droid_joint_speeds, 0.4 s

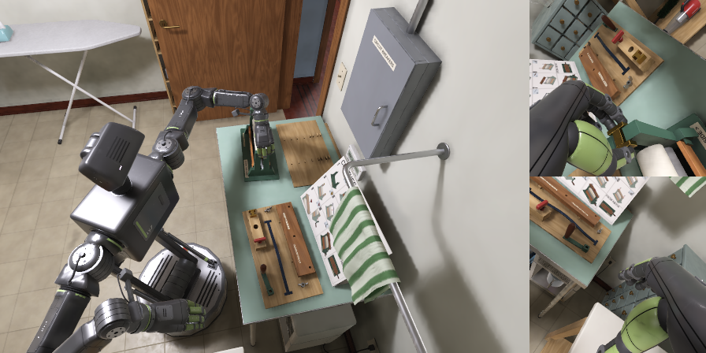R joints 94 82 -56 130 -76 82 -162, 338 -260 292, 1 0 -100, 82 57 1, 96, tips 15 -12 123, 21 106 124, 4 106 125, -13 107 122, -28 104 102. L joints 97 103 -86 103 121 -81 -66, 317 465 181, 7 6 -100, -44 90 2, 25, tips 15 -24 124, 22 -64 125, 4 -65 125, -11 -52 114, -27 -63 109. Torso joints 448. Base. Camera 595 -357 1212, -17 56 -81, 94 34 3

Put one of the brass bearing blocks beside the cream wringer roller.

[0.00, 0.02, 0.00, 0.00, 0.01, -0.01, -0.02, 0.00, 0.000, 0.000, 0.000, 0.000, 0.000, 0.000, 0.000, 0.000, 0.000, 0.000, 0.000, 0.000, 0.000, 0.000, 0.000, 0.02, 0.01, 0.11, 0.03, 0.00, -0.02, 0.03, 0.89, 0.000, 0.000, 0.000, 0.000, 0.000, 0.000, 0.000, 0.000, 0.000, -0.002, -0.014, 0.001, 0.000, 0.000, 0.000, -0.001, 0.000, 0.000, 0.000]
